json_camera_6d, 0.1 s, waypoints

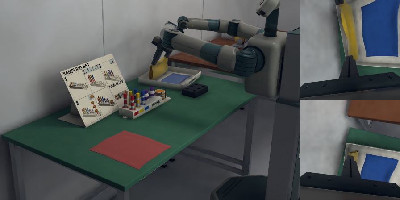R 115 -303 2882, -39 77 51, 80 55 -23, 2. L 26 -237 2712, -38 77 52, 80 55 -24, 2. Base. Camera 899, 1 -93 -36
{"right": {"position": [0.115, -0.303, 2.882], "rotation": [0.460, -0.322, 0.828, 0.800, 0.555, -0.229], "gripper": 0.002}, "left": {"position": [0.026, -0.237, 2.712], "rotation": [0.466, -0.326, 0.823, 0.801, 0.551, -0.235], "gripper": 0.002}, "base": [0.000, 0.000, 0.000]}

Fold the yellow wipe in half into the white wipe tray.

{"right": {"position": [0.129, -0.289, 2.879], "rotation": [0.459, -0.315, 0.831, 0.806, 0.541, -0.240], "gripper": 0.003}, "left": {"position": [0.040, -0.223, 2.709], "rotation": [0.466, -0.324, 0.824, 0.807, 0.537, -0.245], "gripper": 0.002}, "base": [0.000, -0.001, 0.000]}
